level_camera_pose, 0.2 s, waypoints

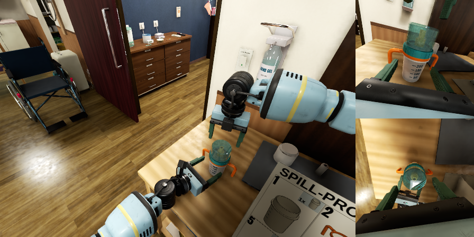R 167 425 407, -1 100 0, 91 0 -42, 87. L 127 555 380, 81 11 58, 58 -1 -81, 84. Base. Camera 621, 0 63 78, 100 0 0
R542606352499600500591500458087 L532639345581511558558499419084 B500500500

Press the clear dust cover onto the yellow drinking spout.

R542598352499600499591500458087 L524638339581511557558499418084
